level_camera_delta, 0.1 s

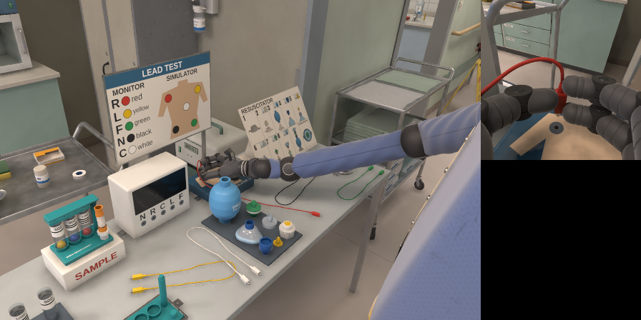R -133 768 1253, -88 25 40, 40 -4 92, 3, tips 0 -14 159, 15 10 160, -15 13 161. Base. Camera 862, 1 50 86, 100 -2 0

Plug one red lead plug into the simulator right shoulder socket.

R500505499500500500497t500517489i500487492m500484491 B500500500
